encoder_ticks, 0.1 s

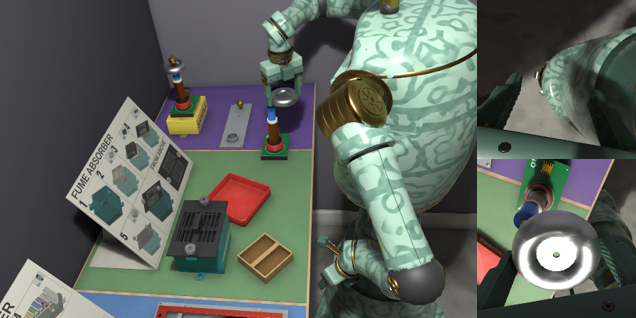R joints 86 28 -81 123 128 -122 -6, 347 -77 1048, 0 0 -100, -62 -79 0, 84. L joints -41 35 -31 108 -10 -34 38, 94 209 671, 37 -21 -91, -51 -86 -1, 71. Torso joints 379. Base. Camera -147 921 1750, 44 -64 -64, -87 -47 -13
3022,2368,1129,3449,3501,658,1981,84,1576,2445,1691,3277,1937,1661,2475,71,379,0,0,2048

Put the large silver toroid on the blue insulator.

3014,2354,1139,3384,3492,652,1932,75,1576,2445,1691,3277,1937,1661,2475,71,379,0,0,2048
